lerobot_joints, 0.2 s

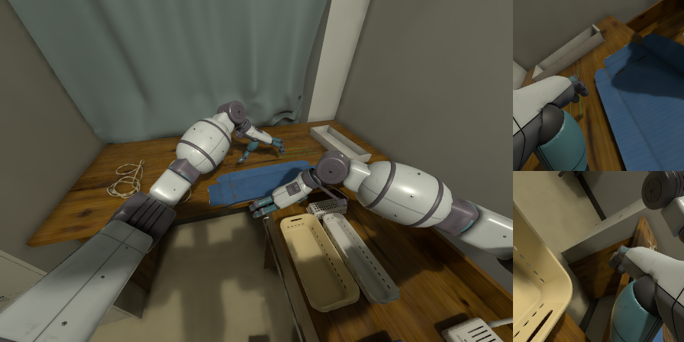R joints 72 59 -52 120 85 -58 -63, 623 -159 94, 41 7 -91, -21 98 -2, 119, tips 21 -44 130, 30 159 130, 6 160 131. L joints 91 5 -44 63 67 -81 -40, 862 -132 143, 0 -1 -100, -17 98 -1, 119, tips 21 44 130, 30 -160 131, 6 -160 132. Torso joints 410. Base. Head -9 40. Camera 229 -12 611, 76 -11 -64, -15 -99 0
{"right_j1.pos": 71.9, "right_j2.pos": 59.0, "right_j3.pos": -51.9, "right_j4.pos": 120.0, "right_j5.pos": 84.6, "right_j6.pos": -57.7, "right_j7.pos": -62.5, "right_grip.pos": 100, "right_thumb_x.pos": 21.0, "right_thumb_y.pos": -44.4, "right_thumb_z.pos": 130.2, "right_index_x.pos": 29.8, "right_index_y.pos": 159.5, "right_index_z.pos": 130.3, "right_middle_x.pos": 5.7, "right_middle_y.pos": 160.3, "right_middle_z.pos": 131.3, "left_j1.pos": 90.8, "left_j2.pos": 4.9, "left_j3.pos": -43.7, "left_j4.pos": 63.1, "left_j5.pos": 67.0, "left_j6.pos": -80.5, "left_j7.pos": -40.4, "left_grip.pos": 100, "left_thumb_x.pos": 21.3, "left_thumb_y.pos": 44.2, "left_thumb_z.pos": 130.1, "left_index_x.pos": 30.0, "left_index_y.pos": -160.0, "left_index_z.pos": 130.7, "left_middle_x.pos": 5.7, "left_middle_y.pos": -160.1, "left_middle_z.pos": 131.6, "t1.pos": 410.1, "forward.pos": 0.0, "left.pos": 0.0, "turn_left.pos": 0.0, "pan.pos": -8.5, "tilt.pos": 40.0}

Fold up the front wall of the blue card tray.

{"right_j1.pos": 74.3, "right_j2.pos": 57.1, "right_j3.pos": -52.0, "right_j4.pos": 117.0, "right_j5.pos": 88.4, "right_j6.pos": -62.2, "right_j7.pos": -62.6, "right_grip.pos": 100, "right_thumb_x.pos": 21.1, "right_thumb_y.pos": -44.5, "right_thumb_z.pos": 130.2, "right_index_x.pos": 29.9, "right_index_y.pos": 159.6, "right_index_z.pos": 131.0, "right_middle_x.pos": 5.5, "right_middle_y.pos": 160.2, "right_middle_z.pos": 131.2, "left_j1.pos": 89.4, "left_j2.pos": 4.7, "left_j3.pos": -44.0, "left_j4.pos": 62.0, "left_j5.pos": 66.4, "left_j6.pos": -79.0, "left_j7.pos": -41.9, "left_grip.pos": 100, "left_thumb_x.pos": 21.7, "left_thumb_y.pos": 44.1, "left_thumb_z.pos": 129.8, "left_index_x.pos": 30.0, "left_index_y.pos": -160.0, "left_index_z.pos": 130.8, "left_middle_x.pos": 5.3, "left_middle_y.pos": -159.9, "left_middle_z.pos": 131.4, "t1.pos": 410.0, "forward.pos": 0.0, "left.pos": 0.0, "turn_left.pos": 0.0, "pan.pos": -8.5, "tilt.pos": 40.0}
